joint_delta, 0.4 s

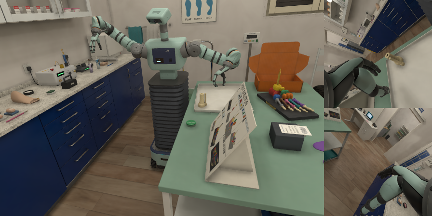R joints 48 129 -20 111 141 -78 42, 392 -401 396, 0 0 -100, 100 0 0, 81, tips 13 -10 103, 18 89 104, 3 90 105. L joints -3 65 31 111 124 -96 -22, 389 441 154, 22 8 -97, -54 84 -5, 42, tips 13 -12 105, 18 -66 105, 4 -66 105. Torso joints 247. Base. Camera 1639 436 600, -86 -27 -44, -27 96 -8

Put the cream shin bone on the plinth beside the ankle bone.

R500500499500499501500500t500500500 L559516433501594442419501t500500500m500500500 B500500500
